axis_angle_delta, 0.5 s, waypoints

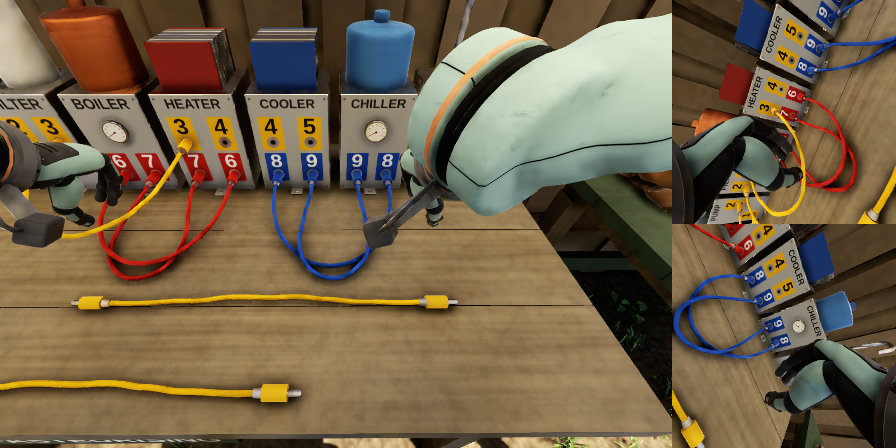R 508 -108 155, 14 -31 -94, 98 19 8, 22, tips 13 22 104, 18 57 105, 4 57 105. L 508 292 153, 13 32 -94, -98 17 -7, 22, tips 13 -22 104, 18 -57 105, 3 -57 105. Base. Head 0 27. Camera 252 1 388, 70 0 -72, 0 -100 0

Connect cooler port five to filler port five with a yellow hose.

right position: -1.8 -0.8 -0.2; rotation: -0.07 0.10 -0.99 11.9; thumb: 0.0 0.0 0.1
left position: -1.8 3.0 -0.2; rotation: 0.05 0.12 0.99 10.4; gripper: 2.2; thumb: 0.0 0.0 0.0; index: 0.0 0.0 0.0
head: 0.1 0.1
